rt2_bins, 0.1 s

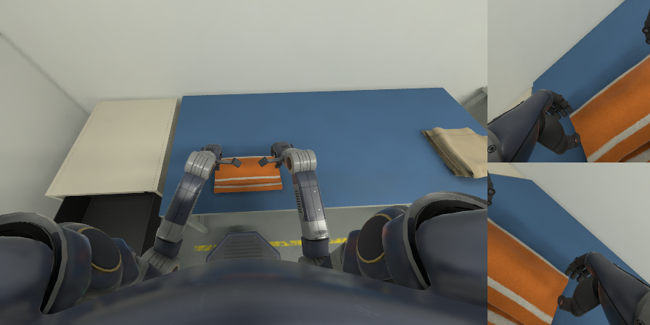R 451 -158 296, 6 1 -100, 100 4 6, 41, tips 15 19 124, 21 75 125, 4 75 125, -13 76 122, -28 78 109. L 452 87 298, 6 0 -100, -100 5 -6, 41, tips 15 -18 124, 21 -75 125, 4 -75 125, -13 -76 121, -27 -77 110. Base. Head -3 60. Camera 98 -4 905, 49 -2 -87, -5 -100 0

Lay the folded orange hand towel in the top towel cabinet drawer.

0 135 128 125 127 135 126 146 128 128 128 128 128 128 128 128 128 128 128 128 128 128 128 135 128 125 129 135 130 144 128 128 128 128 128 128 128 128 128 128 128 128 128 128 128 128 128 128 128 128
